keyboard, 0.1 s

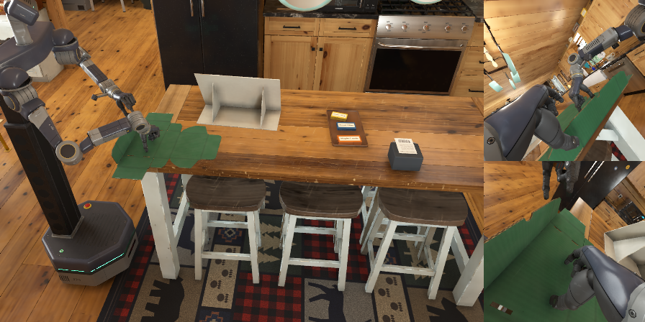R -463 1154 1589, 1 100 1, 12 -1 99, 48, tips 16 3 124, 15 90 125, 6 43 71, -10 41 63, -21 40 57. L -576 1078 1745, 50 68 -53, -46 73 50, 53, tips 15 0 124, 15 -93 125, 6 -44 74, -10 -41 66, -22 -39 60. Base. Camera 1170, -1 62 78, 100 2 0

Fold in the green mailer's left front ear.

R> x1 L> d1 f1 w8 q2
